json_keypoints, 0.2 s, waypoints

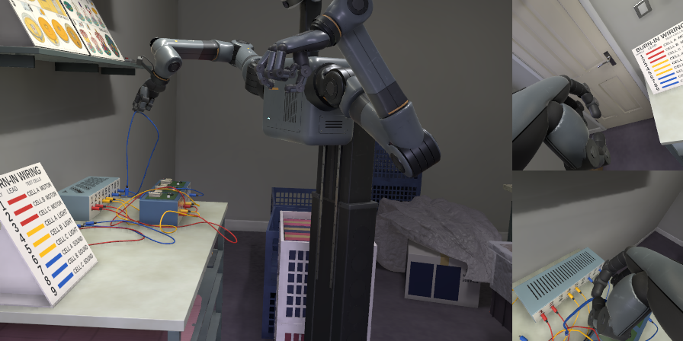R 438 -465 1196, 37 4 -93, -8 -99 -7, 0, tips 18 37 107, 24 51 110, 6 44 66, -13 42 59. L 392 440 1297, 20 -2 -98, -97 11 -20, 10, tips 18 -28 107, 26 -65 109, 6 -44 75, -13 -40 67. Base. Camera 923 1380 1307, -45 -88 -16, -89 45 4
{"right": {"points": [392.8, -469.0, 1307.3, 438.4, -454.6, 1196.8, 436.7, -474.5, 1195.3], "thumb": [17.6, 36.9, 107.5], "index": [24.2, 50.7, 109.7], "middle": [5.6, 44.3, 66.5], "ring": [-13.4, 42.2, 59.0]}, "left": {"points": [368.0, 442.7, 1414.6, 377.2, 441.5, 1294.0, 406.5, 438.3, 1300.0], "thumb": [17.6, -27.7, 107.3], "index": [25.6, -64.8, 108.7], "middle": [5.6, -43.9, 74.6], "ring": [-13.1, -39.7, 66.9]}, "base": [0.0, 0.0, 0.000]}

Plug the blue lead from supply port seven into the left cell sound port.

{"right": {"points": [392.8, -468.9, 1307.4, 438.3, -454.5, 1196.9, 436.7, -474.5, 1195.4], "thumb": [17.7, 40.6, 105.7], "index": [24.2, 46.7, 107.3], "middle": [5.6, 44.7, 66.4], "ring": [-13.5, 42.2, 59.1]}, "left": {"points": [367.9, 442.9, 1414.5, 377.1, 441.7, 1293.9, 406.6, 438.5, 1299.9], "thumb": [17.3, -28.1, 106.7], "index": [25.5, -65.3, 108.3], "middle": [5.6, -43.9, 74.5], "ring": [-13.4, -40.5, 66.4]}}
